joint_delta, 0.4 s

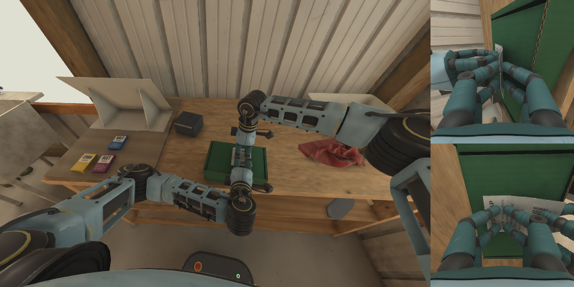R joints 98 15 -105 80 -80 78 63, 504 -29 943, 1 0 -100, -100 1 -1, 3, tips 18 -10 130, 19 9 130, -19 9 130, -19 -10 130. L joints 51 14 -91 119 -16 -105 87, 437 -28 953, 91 -1 -41, -41 0 -91, 0, tips 18 5 130, 19 -10 131, -19 -9 131, -19 7 130. Torso joints 699. Base. Head 10 48. Camera 127 14 1397, 66 12 -74, 17 -98 0

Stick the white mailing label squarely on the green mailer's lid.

R491497496493499495495508t500497502i500506503m500506503r500498502 L503500499502498498497520t500516501i500494500m500494500r500513501 T499 B500500500
